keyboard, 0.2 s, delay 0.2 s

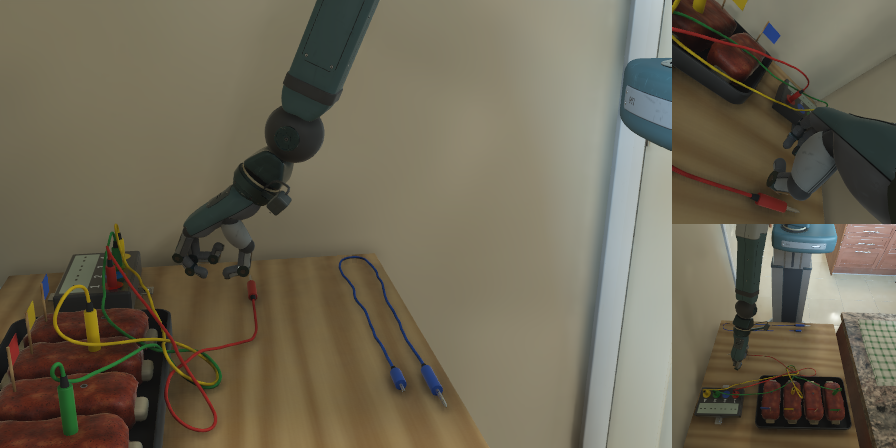R -166 408 965, 1 100 9, -100 0 10, 10, tips 17 29 106, 18 65 108, 6 43 74. Base. Camera 444, 0 32 95, 100 0 0

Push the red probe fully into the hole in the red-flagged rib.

> d19 f12 w8 e1
